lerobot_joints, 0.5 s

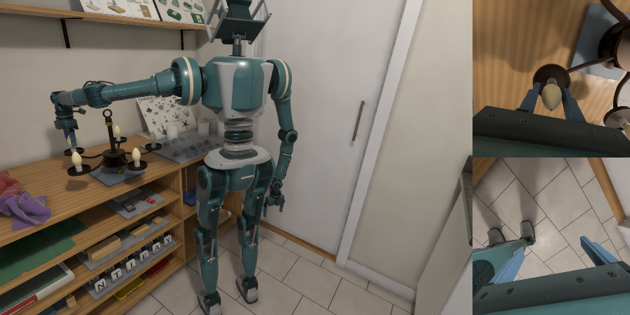R joints 2 26 -85 33 -154 8 59, 83 -329 482, 0 0 -100, 0 -100 0, 110. L joints 56 71 -62 48 -94 80 89, 410 661 960, 0 -1 -100, -91 -41 0, 43. Torso joints 503. Base. Camera -946 521 1421, 80 -44 -41, -47 -88 5
{"right_j1.pos": 1.8, "right_j2.pos": 25.5, "right_j3.pos": -85.2, "right_j4.pos": 32.5, "right_j5.pos": -153.6, "right_j6.pos": 8.2, "right_j7.pos": 59.2, "right_grip.pos": 100, "left_j1.pos": 56.2, "left_j2.pos": 71.4, "left_j3.pos": -61.7, "left_j4.pos": 48.0, "left_j5.pos": -94.3, "left_j6.pos": 80.2, "left_j7.pos": 88.6, "left_grip.pos": 39, "t1.pos": 502.6, "forward.pos": 0.0, "left.pos": 0.0, "turn_left.pos": 0.0}

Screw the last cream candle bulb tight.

{"right_j1.pos": 1.5, "right_j2.pos": 26.1, "right_j3.pos": -84.2, "right_j4.pos": 33.7, "right_j5.pos": -154.6, "right_j6.pos": 8.8, "right_j7.pos": 59.5, "right_grip.pos": 100, "left_j1.pos": 58.4, "left_j2.pos": 72.2, "left_j3.pos": -65.6, "left_j4.pos": 48.5, "left_j5.pos": -92.3, "left_j6.pos": 79.4, "left_j7.pos": 152.6, "left_grip.pos": 39, "t1.pos": 501.1, "forward.pos": -0.1, "left.pos": 0.1, "turn_left.pos": 0.0}
